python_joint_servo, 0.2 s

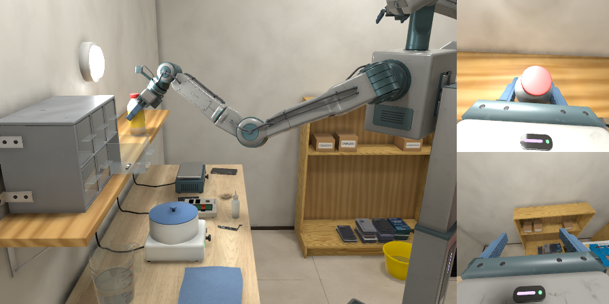R joints 38 121 123 77 -86 -113, 389 -566 1615, 60 -62 -50, -71 -70 1, 110. L joints 57 34 62 5 -81 -160, 774 669 1282, 52 45 -72, 66 -75 0, 57. Torso joints 922. Camera -417 1391 1590, 66 -68 -32, -72 -70 0
right.servo_j([0.664, 2.107, 2.151, 1.351, -1.506, -1.971])
right.gripper.move(0.110)
left.servo_j([1.000, 0.599, 1.091, 0.095, -1.422, -2.797])
left.gripper.move(0.057)
torso.move(0.922)

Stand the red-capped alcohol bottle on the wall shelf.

right.servo_j([0.666, 2.104, 2.152, 1.350, -1.509, -1.972])
left.servo_j([0.986, 0.600, 1.097, 0.099, -1.415, -2.790])
left.gripper.move(0.051)
